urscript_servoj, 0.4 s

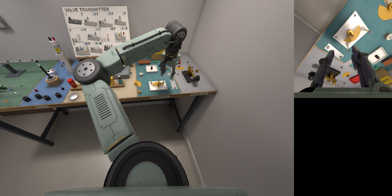R joints -38 102 74 102 -96 -95 -24, 741 -135 108, 21 -6 -98, 66 75 10, 51. Torso joints 607. Base. Camera 233 -1 482, 64 -1 -76, -1 -100 0
servoj([-0.6611, 1.7822, 1.2951, 1.7746, -1.6670, -1.6529, -0.4156])
rq_move(147)
set_torso([0.607])
set_base([0.000, 0.000, 0.0000])

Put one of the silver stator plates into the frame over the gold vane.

servoj([-0.6011, 1.7287, 1.3403, 1.8524, -1.5107, -1.5299, 0.1202])
rq_move(24)
